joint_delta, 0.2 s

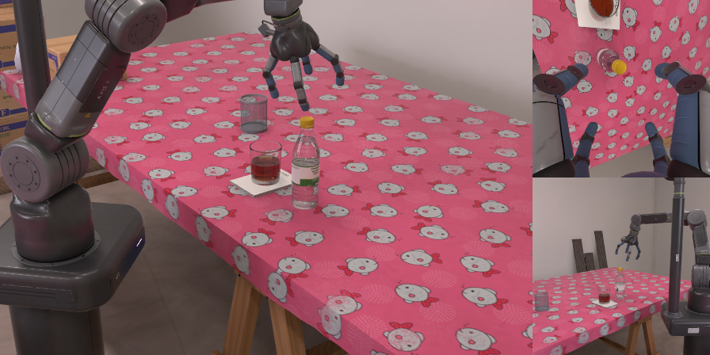R joints 16 30 77 86 145 -66 -119, 450 364 305, 24 26 -94, 97 -1 25, 125, tips 0 -70 147, 71 0 147, 0 71 146, -70 0 147. Camera 593 -1126 770, -14 90 -41, 99 15 1

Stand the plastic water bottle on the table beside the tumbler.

R523496516504505495491501t500499500i500500500m500500500r499500500
